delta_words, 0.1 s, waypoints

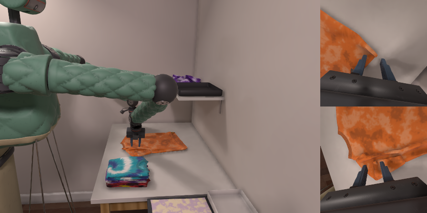R -143 630 1326, -6 95 30, 100 4 5, 36. L -200 646 1674, 0 100 0, -22 0 98, 40. Base. Camera 1472, 1 27 96, 100 -2 0

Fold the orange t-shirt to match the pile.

R right 5 down 30 near 3 tipaway 0 L left 3 down 24 near 6 tipaway 0 B500499500
